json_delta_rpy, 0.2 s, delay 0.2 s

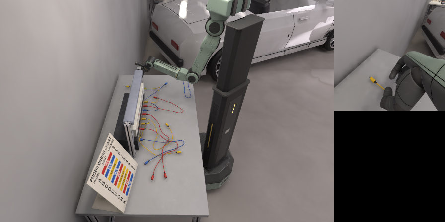R 605 311 919, 12 49 -86, 88 -46 -14, 13, tips 22 34 129, 23 79 130, 8 53 89, -13 48 79. Base. Camera -769 1047 1977, 58 -45 -68, -62 -78 -1

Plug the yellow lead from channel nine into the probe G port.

{"arm": {"position": {"x": 18.1, "y": 10.1, "z": -19.5}, "rotation": {"roll": -0.4, "pitch": 0.1, "yaw": 0.6}}}
